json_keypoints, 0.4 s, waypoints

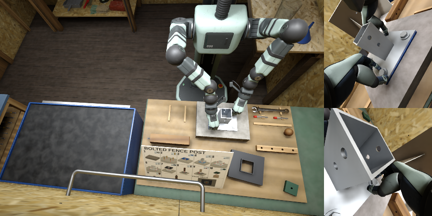R 553 6 91, 0 -1 -100, 96 30 0, 17, tips 14 18 105, 13 59 106, 5 37 60, -8 34 56. L 458 127 91, 1 -1 -100, -96 28 -1, 12, tips 17 -22 104, 13 -56 105, 6 -38 54, -9 -36 48. Base. Camera 889 -162 1136, -38 -12 -92, -10 99 -9
{"right": {"points": [552.2, 6.8, 211.3, 534.8, 0.3, 91.3, 570.4, 11.3, 91.3], "thumb": [14.2, 18.4, 104.5], "index": [12.6, 59.5, 105.6], "middle": [5.5, 37.1, 59.9], "ring": [-8.4, 34.0, 55.8]}, "left": {"points": [457.1, 127.3, 210.6, 442.4, 131.1, 90.5, 473.2, 122.2, 90.7], "thumb": [16.7, -22.5, 104.0], "index": [13.0, -56.5, 104.7], "middle": [5.7, -37.7, 54.1], "ring": [-8.6, -36.0, 47.9]}, "base": [0.0, 0.0, 0.000]}

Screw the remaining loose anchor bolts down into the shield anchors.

{"right": {"points": [552.7, 6.7, 214.5, 536.5, -0.7, 94.5, 569.5, 12.0, 94.5], "thumb": [12.8, 19.9, 104.6], "index": [12.6, 59.3, 105.5], "middle": [5.5, 37.0, 62.3], "ring": [-8.4, 34.2, 55.6]}, "left": {"points": [457.6, 127.3, 213.9, 441.8, 130.2, 93.8, 474.5, 123.1, 94.0], "thumb": [15.4, -21.3, 104.0], "index": [13.0, -57.1, 104.7], "middle": [5.7, -37.7, 55.1], "ring": [-8.6, -36.0, 48.4]}, "base": [0.0, -0.1, 0.000]}
